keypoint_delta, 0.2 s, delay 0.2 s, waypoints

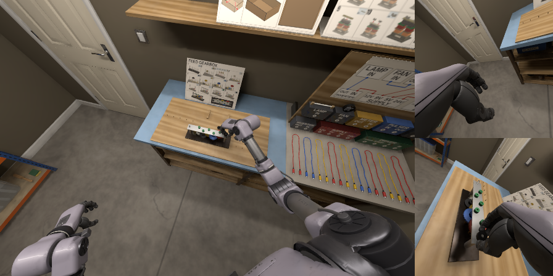R 117 746 426, 0 100 -1, -76 1 65, 17, tips 14 30 124, 22 63 125, 5 62 124, -11 40 59, -27 38 54. L -477 665 -10, 0 100 0, 49 0 -87, 44, tips 15 -18 124, 23 -76 126, 5 -76 125, -13 -76 122, -34 -77 109. Base. Head -29 62. Camera 871, 0 88 47, 100 0 0

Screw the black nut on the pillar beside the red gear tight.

R500499500469501502528501499t503515496i499493498m500495498r500502497l500502497 L500500500502499496497499504t500501500i500500500r500500500l500499500 B500500500 E500499
